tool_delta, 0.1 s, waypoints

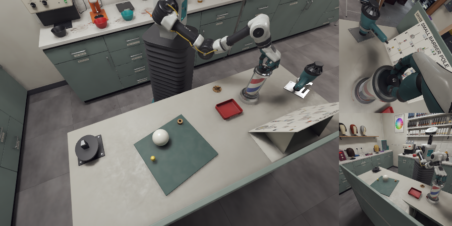R 490 589 689, 0 100 0, 91 0 -42, 21, tips 15 28 124, 23 65 125, 7 64 125, -10 43 56, -22 42 51. Base. Camera 841, -3 82 57, 100 4 0

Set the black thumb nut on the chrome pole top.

R501502500500500563486t501515495i499491498m500496498r501499500l501499500 B500500500
